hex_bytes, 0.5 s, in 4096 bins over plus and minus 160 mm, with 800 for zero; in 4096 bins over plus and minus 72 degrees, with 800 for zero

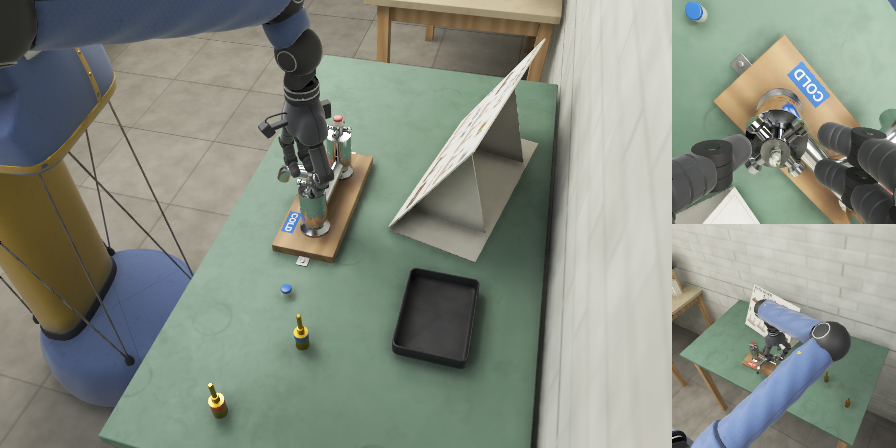R -76 740 841, 0 100 0, -47 0 88, 48, tips 0 -36 176, 15 34 178, -15 35 178. Base. Camera 894, -3 72 69, 100 3 0

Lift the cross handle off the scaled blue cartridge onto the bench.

7FF80C834800800800B248008168018007EC8008007E6801800800800
